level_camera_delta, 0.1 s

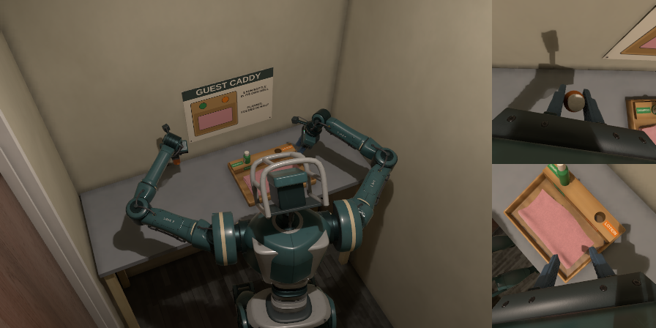R 205 1434 1385, -38 92 6, 12 -1 99, 56. L -329 1421 1357, -11 85 52, 98 1 19, 31. Base. Camera 1589, -1 74 67, 100 2 0

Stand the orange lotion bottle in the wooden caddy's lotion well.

R549492492499500500500 L555499512500505500494 B500500500
